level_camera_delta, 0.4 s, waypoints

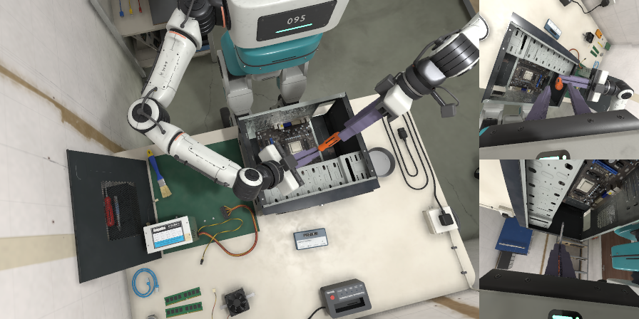R 204 782 197, 74 53 42, -49 0 87, 4. L 270 678 233, -47 85 -26, -52 -50 -69, 44. Base. Camera 1802, -1 97 22, 100 1 0

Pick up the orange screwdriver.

R500500500500500500497 L469558483500499500500 B500500500
